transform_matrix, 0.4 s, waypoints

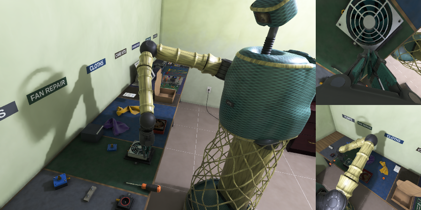R 660 -88 91, 1 0 -100, -98 19 -1, 8. Base. Camera 941 659 858, -36 -80 -48, -92 38 6
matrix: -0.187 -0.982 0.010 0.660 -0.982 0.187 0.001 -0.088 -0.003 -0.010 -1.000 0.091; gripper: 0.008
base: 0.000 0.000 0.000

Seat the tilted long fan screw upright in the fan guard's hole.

matrix: -0.187 -0.982 0.010 0.660 -0.982 0.188 0.002 -0.087 -0.004 -0.010 -1.000 0.081; gripper: 0.005
